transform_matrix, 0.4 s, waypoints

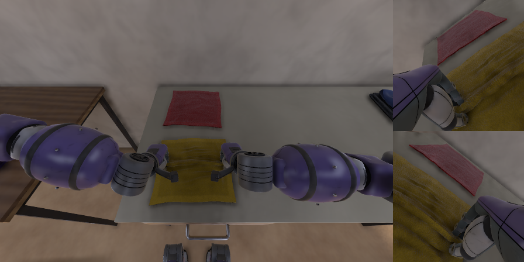R 388 -105 798, 1 0 -100, 100 3 1, 12, tips 15 31 125, 21 56 126, 4 58 125, -13 57 122. L 383 119 798, 1 -1 -100, -100 -2 -1, 12, tips 15 -30 125, 21 -56 126, 4 -59 125, -13 -58 122. Base. Head 0 52. Camera 174 0 1263, 62 0 -78, 0 -100 0
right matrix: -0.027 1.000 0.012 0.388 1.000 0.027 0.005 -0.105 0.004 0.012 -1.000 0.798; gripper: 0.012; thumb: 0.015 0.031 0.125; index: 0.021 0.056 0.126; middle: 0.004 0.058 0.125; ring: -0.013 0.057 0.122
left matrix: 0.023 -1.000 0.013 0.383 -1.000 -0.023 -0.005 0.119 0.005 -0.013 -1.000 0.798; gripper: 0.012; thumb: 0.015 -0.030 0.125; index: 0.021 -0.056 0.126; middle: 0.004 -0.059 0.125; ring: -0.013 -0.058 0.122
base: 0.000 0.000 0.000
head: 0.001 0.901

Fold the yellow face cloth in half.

right matrix: -0.026 1.000 0.012 0.389 1.000 0.026 0.002 -0.106 0.002 0.012 -1.000 0.795; gripper: 0.000; thumb: 0.015 0.034 0.124; index: 0.021 0.047 0.124; middle: 0.004 0.050 0.125; ring: -0.013 0.049 0.122
left matrix: 0.024 -1.000 0.010 0.383 -1.000 -0.024 -0.003 0.120 0.004 -0.010 -1.000 0.795; gripper: 0.005; index: 0.021 -0.047 0.124; middle: 0.004 -0.050 0.125; ring: -0.013 -0.049 0.122
